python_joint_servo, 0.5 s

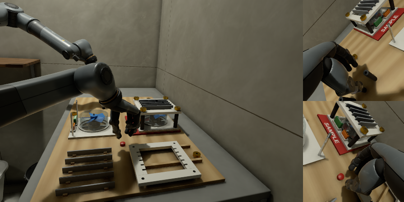R joints 51 37 -53 90 47 -60 27, 669 -53 888, 0 0 -100, 86 51 0, 21, tips 17 28 123, 25 66 125, 6 66 124, -13 40 67. L joints 82 91 -100 111 74 -30 34, 607 336 937, 0 0 -100, -97 26 0, 35, tips 17 -21 124, 26 -72 124, 6 -73 124, -13 -41 66. Torso joints 635. Base. Camera 602 -574 1171, 27 91 -31, 96 -26 7
right.servo_j([0.899, 0.652, -0.919, 1.569, 0.816, -1.052, 0.465])
right.gripper.move(0.021)
right.move_thumb(0.017, 0.028, 0.123)
right.move_index(0.025, 0.066, 0.125)
right.move_middle(0.006, 0.066, 0.124)
right.move_ring(-0.013, 0.040, 0.067)
left.servo_j([1.437, 1.594, -1.751, 1.943, 1.300, -0.530, 0.589])
left.gripper.move(0.035)
left.move_thumb(0.017, -0.021, 0.124)
left.move_index(0.026, -0.072, 0.124)
left.move_middle(0.006, -0.073, 0.124)
left.move_ring(-0.013, -0.041, 0.066)
torso.move(0.635)
base.move(0.000, 0.000, 0.000)

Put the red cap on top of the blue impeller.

right.servo_j([0.863, 0.597, -0.960, 1.512, 0.744, -0.995, 0.493])
right.gripper.move(0.012)
right.move_thumb(0.017, 0.033, 0.123)
right.move_index(0.025, 0.061, 0.125)
right.move_middle(0.006, 0.062, 0.124)
right.move_ring(-0.013, 0.041, 0.067)
left.servo_j([1.437, 1.595, -1.750, 1.944, 1.298, -0.530, 0.591])
left.move_thumb(0.017, -0.021, 0.123)
